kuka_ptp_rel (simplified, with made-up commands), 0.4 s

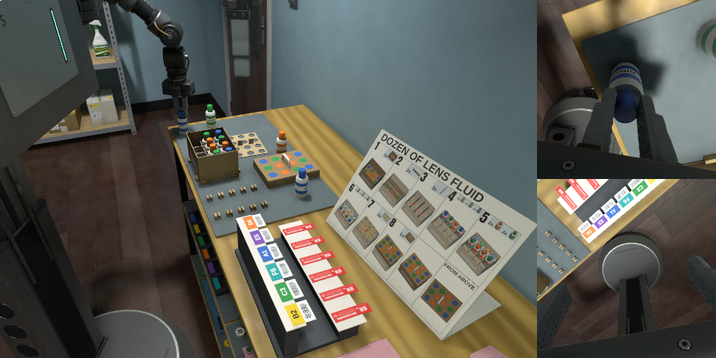R joints 151 -3 -146 91 -27 60 -172, 521 -82 562, 0 0 -100, 0 -100 0, 110. L joints 88 105 -133 95 -45 -3 -15, 148 679 101, 0 0 -100, 100 -6 0, 21. Torso joints 886. Base. Camera 599 -632 730, -7 81 -58, 100 9 1

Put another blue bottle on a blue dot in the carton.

R: PTP_REL {A1 0.05, A2 0.06, A3 0.01, A4 0.11, A5 0.00, A6 -0.05, A7 0.01}
L: PTP_REL {A1 -0.80, A2 1.33, A3 3.49, A4 1.35, A5 -2.76, A6 -0.47, A7 -0.14}
L: GRIP(0.0)
